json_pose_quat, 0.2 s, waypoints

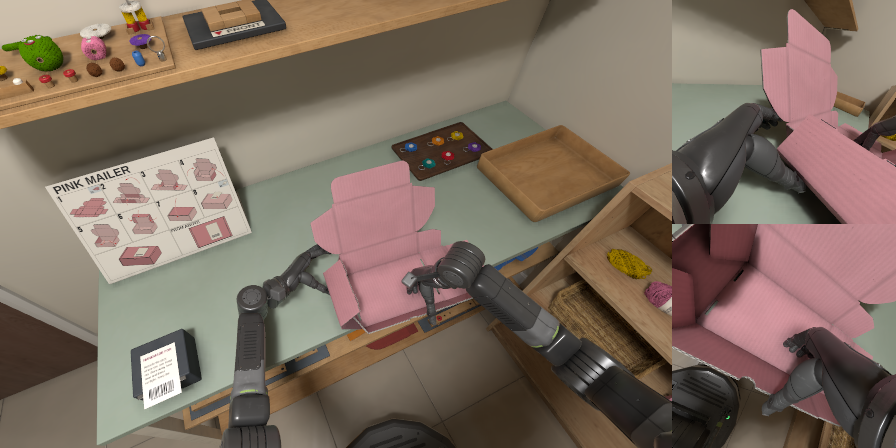R 432 -134 857, -38 9 -92, 93 3 -38, 94, tips 15 -10 124, 21 101 126, 5 97 125, -12 96 122, -27 97 106. L 577 58 877, -15 -85 -50, -90 32 -28, 96, tips 14 11 123, 21 -105 124, 4 -104 125, -13 -105 121, -28 -103 103. Base. Camera 169 130 1640, 58 -13 -80, -28 -96 -4
{"right": {"position": [0.432, -0.134, 0.857], "rotation": [0.169, -0.690, -0.696, 0.104], "gripper": 0.094, "thumb": [0.015, -0.010, 0.124], "index": [0.021, 0.101, 0.126], "middle": [0.005, 0.097, 0.125], "ring": [-0.012, 0.096, 0.122], "little": [-0.027, 0.097, 0.106]}, "left": {"position": [0.577, 0.058, 0.877], "rotation": [0.324, 0.441, -0.745, 0.381], "gripper": 0.096, "thumb": [0.014, 0.011, 0.123], "index": [0.021, -0.105, 0.124], "middle": [0.004, -0.104, 0.125], "ring": [-0.013, -0.105, 0.121], "little": [-0.028, -0.103, 0.103]}, "base": [0.000, 0.000, 0.000]}

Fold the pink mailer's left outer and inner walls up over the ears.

{"right": {"position": [0.429, -0.134, 0.852], "rotation": [0.175, -0.690, -0.694, 0.111], "gripper": 0.093, "thumb": [0.015, -0.008, 0.124], "index": [0.021, 0.101, 0.125], "middle": [0.004, 0.099, 0.126], "ring": [-0.012, 0.095, 0.122]}, "left": {"position": [0.563, 0.049, 0.876], "rotation": [0.382, 0.475, -0.720, 0.332], "thumb": [0.015, 0.011, 0.123], "index": [0.021, -0.104, 0.125], "ring": [-0.012, -0.105, 0.122]}}
